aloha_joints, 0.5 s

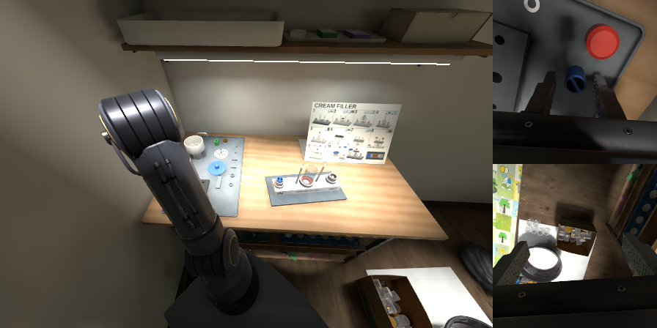R joints -20 -8 -25 102 -24 85 26, 325 -344 242, 0 0 -100, 47 88 0, 110. L joints 38 5 -44 116 1 41 -26, 114 536 36, 0 0 -100, -82 57 0, 43. Torso joints 454. Base. Head 43 47. Camera 29 55 647, 50 46 -73, 68 -73 0
[0.663, 0.087, -0.764, 2.020, 0.009, 0.710, -0.459, 0.39, -0.354, -0.142, -0.430, 1.772, -0.412, 1.483, 0.453, 1.00, 0.454, 0.000, 0.000, 0.000, 0.750, 0.824]

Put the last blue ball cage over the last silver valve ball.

[0.661, 0.086, -0.764, 2.020, 0.005, 0.712, -0.455, 0.20, -0.354, -0.142, -0.430, 1.772, -0.412, 1.483, 0.453, 1.00, 0.454, 0.000, 0.000, 0.000, 0.749, 0.824]
